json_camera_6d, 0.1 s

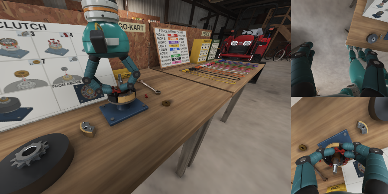R -79 -14 259, 1 87 50, -97 12 -19, 19, tips 0 -20 129, 12 15 130, -12 18 131. L -490 -132 -203, 0 87 50, 70 -36 62, 126, tips 0 75 145, 12 -74 147, -12 -74 147. Base. Head -46 30. Camera 210, 0 -87 -50
{"right": {"position": [-0.079, -0.014, 0.259], "rotation": [0.229, 0.487, -0.843, -0.974, 0.120, -0.195], "gripper": 0.019, "thumb": [0.000, -0.020, 0.129], "index": [0.012, 0.015, 0.130], "middle": [-0.012, 0.018, 0.131]}, "left": {"position": [-0.490, -0.132, -0.203], "rotation": [-0.718, -0.347, 0.603, 0.696, -0.360, 0.621], "gripper": 0.126, "thumb": [0.000, 0.075, 0.145], "index": [0.012, -0.074, 0.147], "middle": [-0.012, -0.074, 0.147]}, "base": [0.000, 0.000, 0.000], "head": [-0.801, 0.519]}

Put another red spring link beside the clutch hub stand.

{"right": {"position": [-0.080, 0.013, 0.236], "rotation": [0.460, 0.437, -0.773, -0.888, 0.233, -0.397], "gripper": 0.003, "thumb": [0.000, -0.017, 0.129], "index": [0.012, 0.014, 0.130], "middle": [-0.012, 0.014, 0.130]}, "left": {"position": [-0.490, -0.132, -0.203], "rotation": [-0.718, -0.347, 0.603, 0.696, -0.360, 0.621], "gripper": 0.126, "thumb": [0.000, 0.075, 0.145], "index": [0.012, -0.074, 0.147], "middle": [-0.012, -0.074, 0.147]}, "base": [0.000, 0.000, 0.000], "head": [-0.800, 0.518]}
